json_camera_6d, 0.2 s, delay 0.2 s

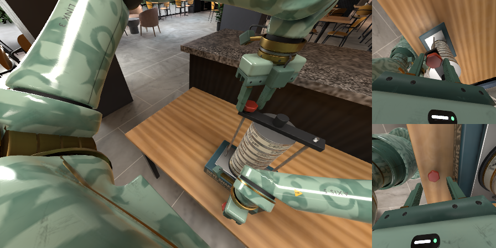R 152 272 421, 0 67 75, 56 -62 55, 60. L 171 -51 330, 0 67 74, 99 -12 11, 47. Base. Camera 575, 0 -67 -74
{"right": {"position": [0.152, 0.272, 0.421], "rotation": [-0.830, -0.414, 0.374, 0.558, -0.622, 0.550], "gripper": 0.060}, "left": {"position": [0.171, -0.051, 0.330], "rotation": [-0.163, -0.732, 0.661, 0.987, -0.122, 0.109], "gripper": 0.047}, "base": [0.000, 0.000, 0.000]}

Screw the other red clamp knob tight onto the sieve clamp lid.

{"right": {"position": [0.151, 0.272, 0.421], "rotation": [-0.830, -0.414, 0.374, 0.558, -0.622, 0.550], "gripper": 0.060}, "left": {"position": [0.171, -0.050, 0.330], "rotation": [-0.829, -0.414, 0.375, 0.559, -0.617, 0.554], "gripper": 0.047}, "base": [0.000, 0.000, 0.000]}
